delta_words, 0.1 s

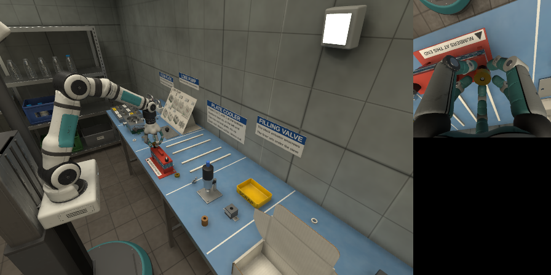R -331 669 1059, 0 100 0, 58 0 81, 40, tips 0 -28 147, 26 -9 146, 17 22 147, -16 23 146, -27 -8 146. Base. Camera 786, 0 51 86, 100 0 0

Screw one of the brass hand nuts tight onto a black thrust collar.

R down 1 ccw 26 close 1t500501500i500500500m500500499r500500500l500500500 B500500500
